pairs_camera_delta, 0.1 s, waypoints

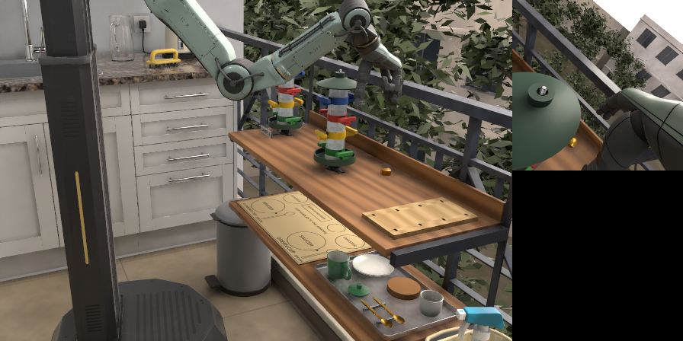R 327 -196 1466, -1 93 36, 82 -20 54, 111, tips 19 -7 148, 31 122 150, 8 123 150, -13 49 80. Base. Camera 570, 1 -93 -36

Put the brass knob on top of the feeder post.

position x=+19 y=+63 z=+22 rotation rx=+0.6 ry=-8.5 rz=-2.9 grip=-33 thumb thumb_x=+0 thumb_y=+18 thumb_z=+0 index index_x=+0 index_y=-16 index_z=+0 middle middle_x=+0 middle_y=-18 middle_z=+0 ring ring_x=+0 ring_y=+0 ring_z=-1 | base forward=+0 left=+0 turn_left=+0.0
